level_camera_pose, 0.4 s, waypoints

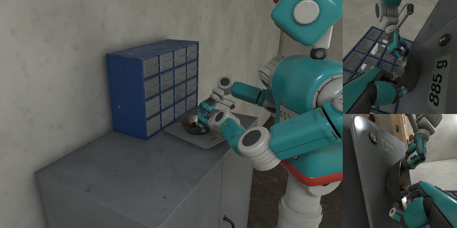R 111 452 1035, -44 89 6, -48 -18 -86, 0, tips 12 25 71, 13 34 72, 4 30 41, -6 28 37, -14 27 33. L 101 447 934, -37 85 37, 21 46 -86, 0, tips 10 -29 82, 15 -36 83, 5 -37 84, -6 -27 38, -14 -27 34. Camera 489, -1 38 93, 100 2 0
R528613509456589506452482414000t500500500i500500500m500500500r500500500l500500500 L525612483463585537521546414000t500500500i500500500m500500500r500500500l500500500

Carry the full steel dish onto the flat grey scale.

R528612509456590506452482414000t501516488i504483485r500499501l500499501 L525611484462585536522546414000t506470478i497517491m498519487r500501500l501501500
